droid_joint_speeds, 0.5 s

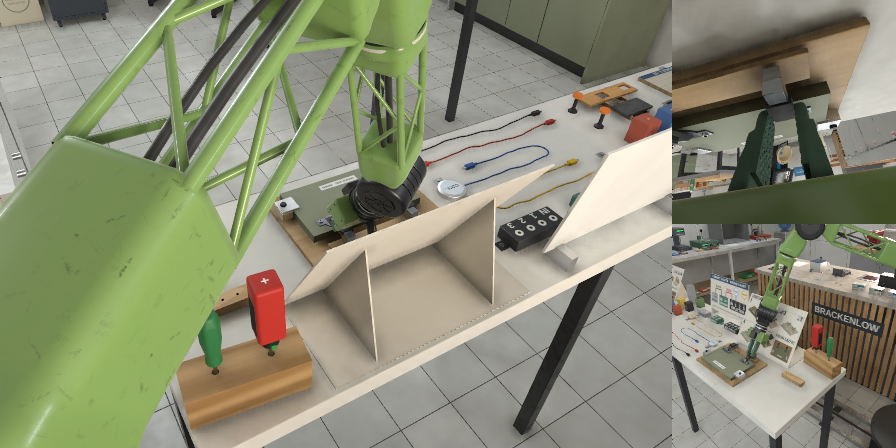R joints 17 66 94 -85 -28 -144, 982 -161 49, 46 35 -82, -61 79 0, 23. Torso joints 866. Base. Camera 154 -231 776, 75 7 -66, 13 -99 3

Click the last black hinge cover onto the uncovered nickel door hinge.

[0.00, 0.00, 0.00, 0.01, 0.01, -0.01, 0.66, 0.001, 0.000, 0.000, 0.000]
